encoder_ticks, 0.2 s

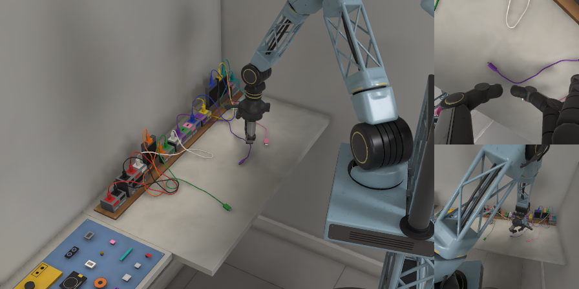R joints 58 42 22 117 -22 24 51, 521 -354 907, 8 6 -100, 30 -95 -3, 13, tips 0 -19 158, 30 124 157, 0 17 160, -30 125 157. Torso joints 592. Base. Camera 122 1434 2290, 22 -76 -61, -96 -27 -2
2705,2524,2294,3379,1796,2318,2633,13,0,-19,158,30,124,157,0,17,160,-30,125,157,592,0,0,2048

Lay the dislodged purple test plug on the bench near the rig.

2646,2514,2237,3371,1876,2333,2777,14,0,-19,158,30,124,157,0,17,161,-30,124,157,591,0,0,2048
